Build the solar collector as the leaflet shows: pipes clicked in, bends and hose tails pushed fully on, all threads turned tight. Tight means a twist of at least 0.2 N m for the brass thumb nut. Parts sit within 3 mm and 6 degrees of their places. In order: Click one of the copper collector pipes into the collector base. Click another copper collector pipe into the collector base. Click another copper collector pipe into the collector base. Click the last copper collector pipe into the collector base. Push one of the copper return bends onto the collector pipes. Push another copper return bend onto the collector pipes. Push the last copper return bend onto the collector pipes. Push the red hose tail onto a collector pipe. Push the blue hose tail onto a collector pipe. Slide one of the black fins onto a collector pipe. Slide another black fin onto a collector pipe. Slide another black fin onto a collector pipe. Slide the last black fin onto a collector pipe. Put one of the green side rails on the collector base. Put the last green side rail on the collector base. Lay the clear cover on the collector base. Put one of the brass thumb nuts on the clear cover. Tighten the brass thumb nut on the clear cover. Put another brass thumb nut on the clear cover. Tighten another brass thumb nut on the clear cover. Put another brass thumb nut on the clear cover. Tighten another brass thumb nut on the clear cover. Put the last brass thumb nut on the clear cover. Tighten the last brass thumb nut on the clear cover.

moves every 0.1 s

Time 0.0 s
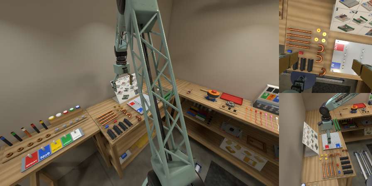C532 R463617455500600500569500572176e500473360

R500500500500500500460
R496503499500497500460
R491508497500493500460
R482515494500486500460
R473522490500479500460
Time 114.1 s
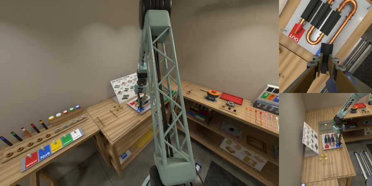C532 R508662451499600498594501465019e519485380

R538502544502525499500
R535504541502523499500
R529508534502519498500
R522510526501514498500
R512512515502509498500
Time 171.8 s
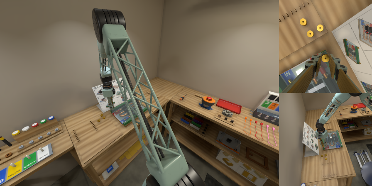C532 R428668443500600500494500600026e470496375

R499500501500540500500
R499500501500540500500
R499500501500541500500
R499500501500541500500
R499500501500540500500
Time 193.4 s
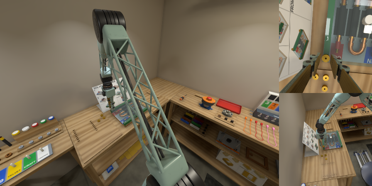C532 R428669443499600500574500433036e470497375

R500500500500459500500
R500499500500460500500
R500500500501460500500
R500501500501460500500
R500500500500459500500
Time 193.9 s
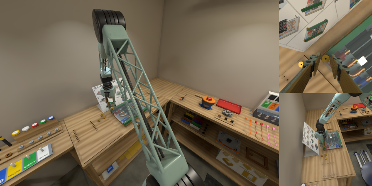C532 R428669443500600500600500502036e470497375

R500499501500459500500
R500500500500460500500
R500500500500460500500
R500500500500460500500
R500500500500459500500
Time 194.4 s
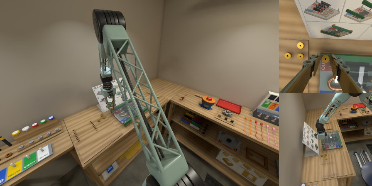C532 R428669443500600500571501570036e470497375

R500500500500459500500
R500500500500460500500
R500500500501460500500
R500500500501460500500
R500500500500460500500
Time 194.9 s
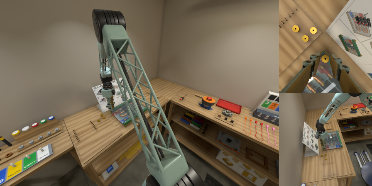C532 R428669443500600500503500600036e470497375

R500500500500459500500
R500500500500459500500
R500500500500460500500
R500500500500460500500
R500500500500460500500
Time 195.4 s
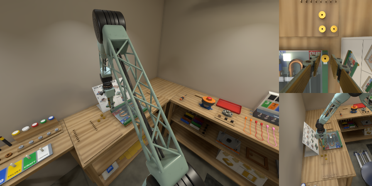C532 R428669443500600500434500575036e470497375

R500500500501460500500
R500500500501459500500
R500500499500461500464
R500500500500471500500
R500500501500482500500
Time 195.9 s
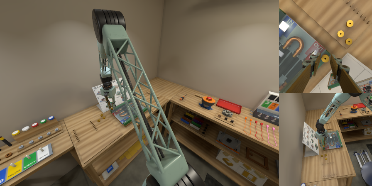C532 R428669443500600500401500515035e470497375

R500500500500492500500
hold
R499500500500500500500
hold
hold
hold
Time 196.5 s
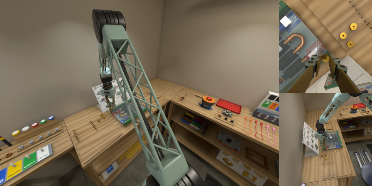C532 R428669443500600500400500507026e470497375

R499500500500517500500
R499500500500535500500
R499500500500542500500
R499500500500542500500
R499500500500542500500
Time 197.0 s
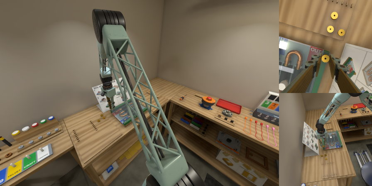C532 R428669443500600500424500564026e470497375

R499500500500542500500
R499500500500542500500
R499500500500542500500
R499500500500543500500
R499500501500543500500
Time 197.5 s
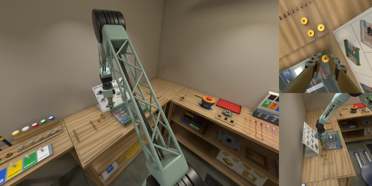C532 R428669443500600500491500600026e470497375

R499500501500542500500
R499500501500542500500
R499500501500542500500
R499499501500542501500
R499499501500542501500
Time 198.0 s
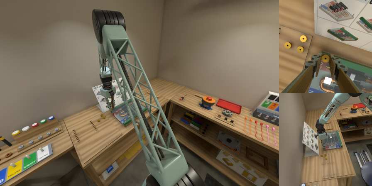C532 R428669443500600500562500578026e470497375

R499499501500542500500
R499499501500542500500
R499499501500542500500
R499499501501543501500
R499499501501543501500
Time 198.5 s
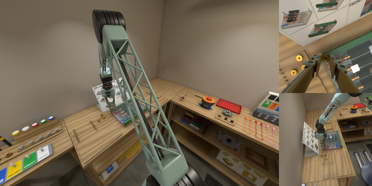C532 R428669443500600500599500512026e470497375

R499499501501542500500
R499499501500542500500
R499499501500542500500
R499499501500543500500
R499499501500542500500
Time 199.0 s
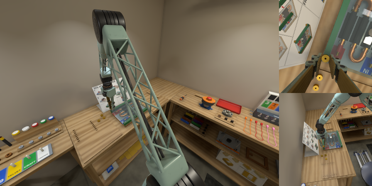C532 R428669443500600500580500440026e470497375

R499499501500543500500
R499499500500543501500
R499499500501543501500
R499499501501544500500
R499499501500544500500
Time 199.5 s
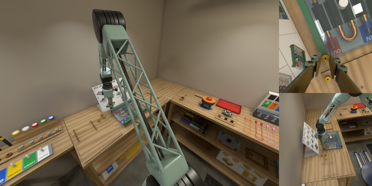C532 R428669443500600500516500401027e470497375

R500499501500543500500
R500499500501533500500
R500499500501521500500
R500500500500511500500
hold
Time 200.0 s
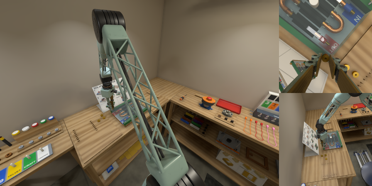C532 R428669443500600500475500403026e470497375

hold
R500499500500502500513
hold
hold
hold
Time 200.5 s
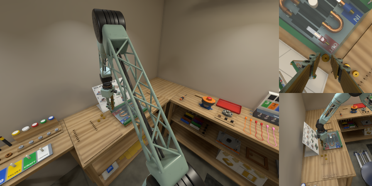C532 R428669443500600500474500403039e470497375

hold
hold
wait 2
R500492500500498500500
R500484500500494500500
R498482499500485500500
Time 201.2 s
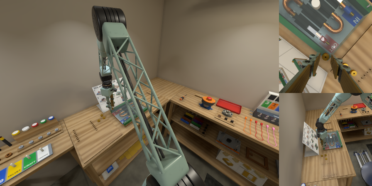C532 R428664443500600501480501402039e471495374

R496487498499476500500
R493492496499470500500
R491493495500467500500
R490494495500466500500
R490496495500466499500
